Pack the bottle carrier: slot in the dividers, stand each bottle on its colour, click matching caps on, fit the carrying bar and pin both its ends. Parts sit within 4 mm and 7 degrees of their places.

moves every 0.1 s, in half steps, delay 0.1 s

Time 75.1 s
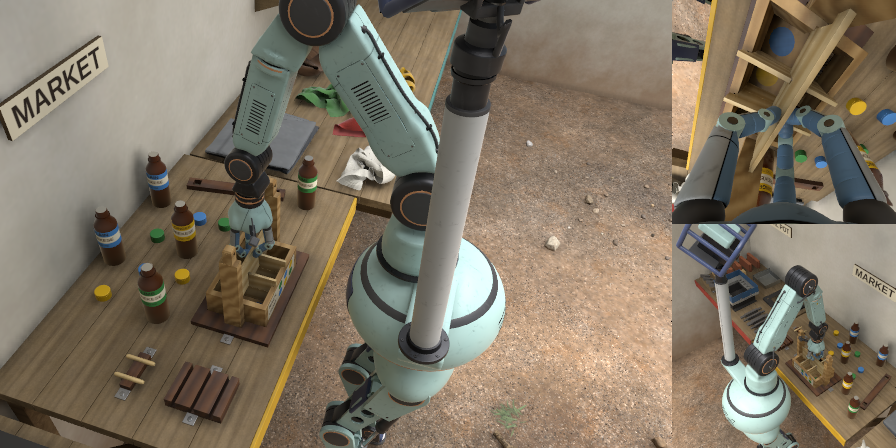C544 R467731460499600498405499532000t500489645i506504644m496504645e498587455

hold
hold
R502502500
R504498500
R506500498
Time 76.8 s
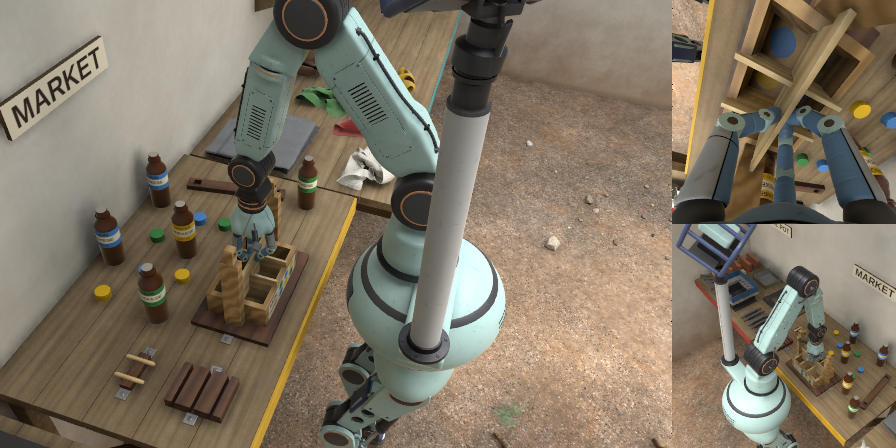C544 R468736460498600498405499532000t500489645i506504644m496505645e493591456

R498532500
R500518500
hold
hold
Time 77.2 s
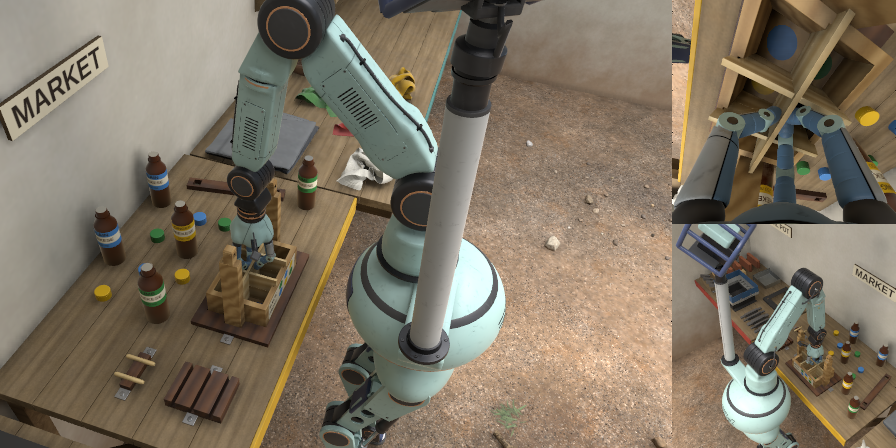C544 R468740460498600498405499532000t500489645i506504645m497504645e490594456

hold
Rt500521487i475485479m524484478
R500502500t500504498i495497497m505497497
Rt500498500i501501500m499501500
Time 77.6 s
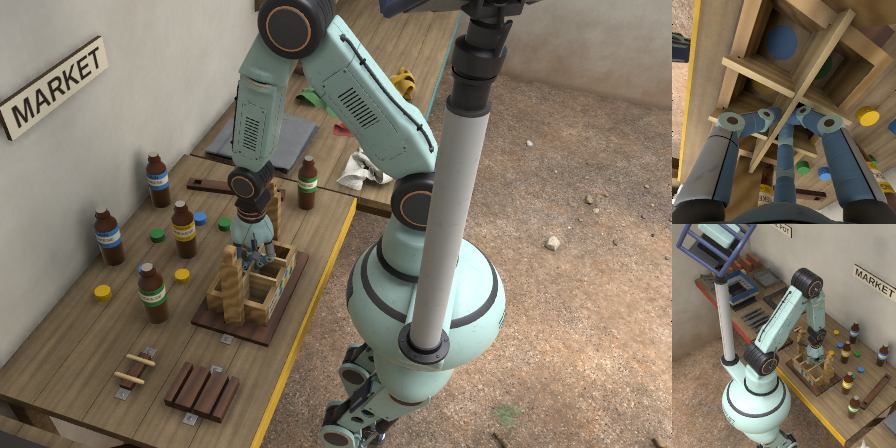C544 R468740460498600499405498531000t500489645i506504645m497505645e490594456

R500498502t500496500i503502500m497502500
R498480502t500495500i504503500m491504500
R496458502t500498500i501501500m493502500
R482444512502500504500t500489501i510505501m486506501
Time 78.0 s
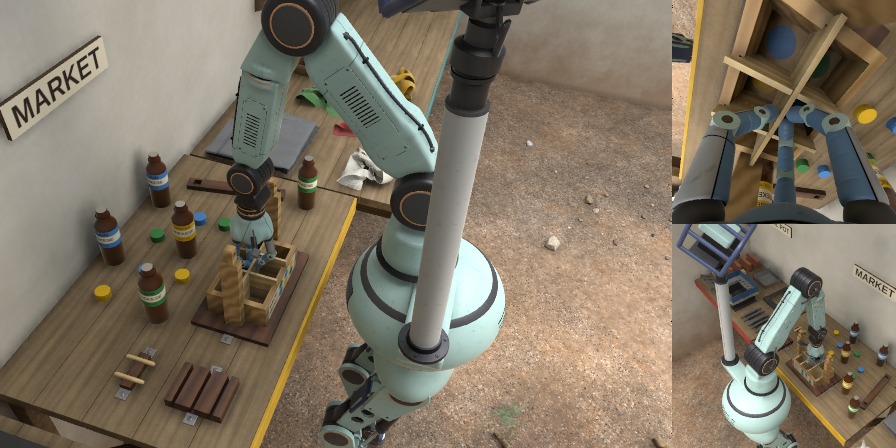C544 R468737460498600498405499531010t500484646i510507645m492507645e491592456

R462442522502498506500t500485501i516508501m483508501
R438448527502498504500t500487500i515508501m485507501
R418456527502498502500t500493500
R406460521m495502500
